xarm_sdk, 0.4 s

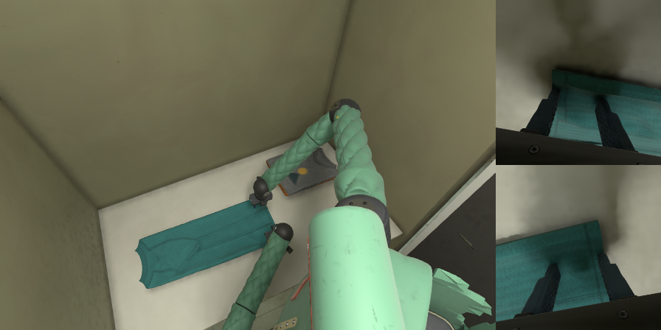R 515 -540 20, 11 -9 -99, -66 -75 0, 49. L 375 -416 22, 31 -27 -91, 66 75 0, 46. Base. Camera 154 183 1404, 31 -53 -79, -88 -48 -2
right.set_servo_cartesian([515.0, -539.6, 20.1, -180.0, -8.1, -41.1])
right.set_gripper_position(379)
left.set_servo_cartesian([375.0, -416.2, 22.1, 179.9, 24.0, 138.9])
left.set_gripper_position(358)
base.move(0.0, 0.0, 0.0)

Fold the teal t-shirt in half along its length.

right.set_servo_cartesian([515.0, -539.2, 17.3, -180.0, -8.1, -41.1])
right.set_gripper_position(382)
left.set_servo_cartesian([374.6, -416.0, 18.3, 179.9, 24.0, 138.9])
base.move(0.1, 0.0, 0.0)
